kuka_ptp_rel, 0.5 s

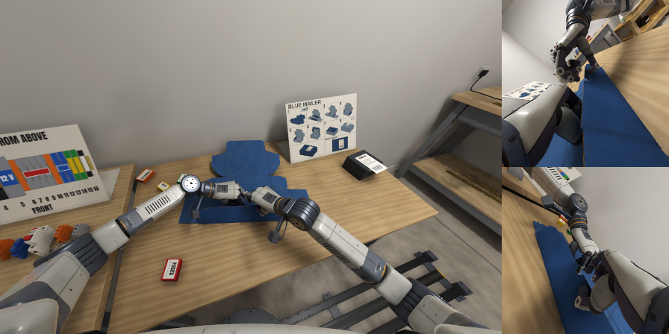R joints 17 31 -43 118 29 -44 3, 478 -9 57, 31 29 -91, 58 70 42, 16, tips 18 26 105, 17 70 107, 6 43 74, -10 40 66, -22 39 60. L joints 38 36 -57 86 110 -45 -79, 521 40 13, 15 -44 -88, -1 89 -45, 0, tips 21 -44 80, 17 -52 126, 6 -43 75, -10 -40 66, -22 -39 59. Torso joints 681. Base. Head 0 45. Camera 130 0 615, 71 0 -71, 0 -100 0

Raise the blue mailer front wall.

R: PTP_REL {A1 -5.20, A2 -0.17, A3 2.26, A4 8.68, A5 -9.94, A6 -6.51, A7 4.57}
R: GRIP(16.5)
R: SET_thumb({thumb_x -0.4, thumb_y -2.3, thumb_z 0.8})
L: PTP_REL {A1 -0.05, A2 0.15, A3 -0.02, A4 0.35, A5 -0.11, A6 0.15, A7 0.17}
L: SET_index({index_x 0.9, index_y 1.6, index_z -0.9})
